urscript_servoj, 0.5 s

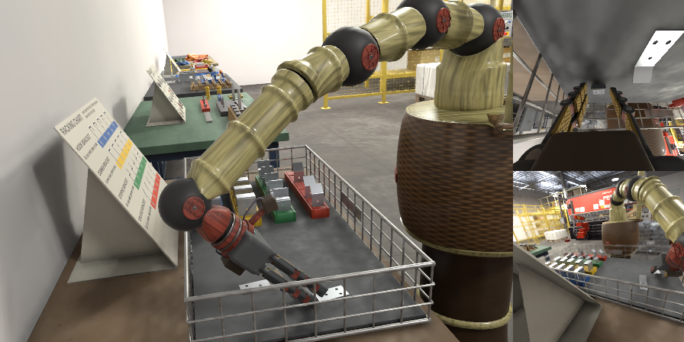R joints -51 82 11 30 13 101 16, 380 533 52, -59 -39 -70, 55 -84 0, 48. Torso joints 289. Base. Camera 264 1210 500, 26 -91 -31, -97 -25 -6
servoj([-0.8939, 1.4255, 0.1882, 0.5235, 0.2257, 1.7560, 0.2708])
rq_move(162)
set_torso([0.289])
set_base([0.000, 0.000, 0.0000])

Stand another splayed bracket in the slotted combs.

servoj([-0.8933, 1.4383, 0.1839, 0.5145, 0.2279, 1.7565, 0.2674])
rq_move(255)
set_base([0.000, 0.000, -0.0001])
